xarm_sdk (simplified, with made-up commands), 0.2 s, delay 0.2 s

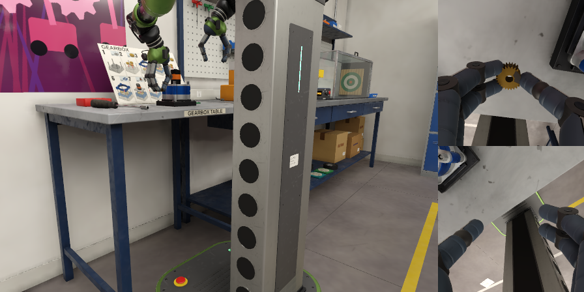R 276 -165 1044, 0 0 -100, -50 -87 0, 60, tips 0 -39 146, 12 38 146, -12 38 147. L 364 44 926, 0 -1 -100, 10 -100 1, 16, tips 0 17 144, 12 -16 146, -12 -16 146. Base. Camera -521 670 918, 67 -72 -20, -73 -68 1
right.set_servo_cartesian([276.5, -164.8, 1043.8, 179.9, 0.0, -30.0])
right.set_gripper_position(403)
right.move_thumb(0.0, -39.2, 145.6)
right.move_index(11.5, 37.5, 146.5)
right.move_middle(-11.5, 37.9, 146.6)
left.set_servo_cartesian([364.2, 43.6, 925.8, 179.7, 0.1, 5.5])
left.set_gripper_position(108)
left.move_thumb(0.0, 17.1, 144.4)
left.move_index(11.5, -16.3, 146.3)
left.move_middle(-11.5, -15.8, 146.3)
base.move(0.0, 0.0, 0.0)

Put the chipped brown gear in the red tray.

right.set_servo_cartesian([277.2, -164.8, 1043.6, 179.9, 0.0, -30.0])
right.set_gripper_position(402)
right.move_thumb(0.0, -38.6, 145.9)
right.move_index(11.5, 37.2, 146.6)
right.move_middle(-11.5, 38.4, 146.5)
left.set_servo_cartesian([452.5, 92.5, 924.6, 180.0, 0.2, 13.8])
left.set_gripper_position(8)
left.move_thumb(0.0, 2.8, 138.7)
left.move_index(11.5, -4.8, 141.7)
left.move_middle(-11.5, -3.5, 141.8)
